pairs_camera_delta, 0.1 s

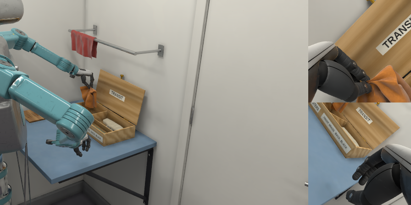R -326 223 1496, 2 77 64, 34 -61 72, 21, tips 15 28 124, 21 65 125, 4 65 125. L -392 -102 2021, 19 82 54, -78 46 -42, 0, tips 16 -36 124, 21 -50 126, 4 -46 124. Base. Camera 1675, 9 -93 -36

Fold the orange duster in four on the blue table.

R: position x=+0 y=+0 z=+0 grip=+1 thumb thumb_x=+0 thumb_y=+0 thumb_z=+0 index index_x=+0 index_y=+0 index_z=+0 middle middle_x=+0 middle_y=+0 middle_z=+0 | L: position x=+0 y=+0 z=+0 rotation rx=+0.1 ry=-0.1 rz=+0.0 thumb thumb_x=+4 thumb_y=-38 thumb_z=-20 index index_x=-4 index_y=+27 index_z=-15 middle middle_x=+1 middle_y=+11 middle_z=-7 | base forward=+0 left=+0 turn_left=+0.0
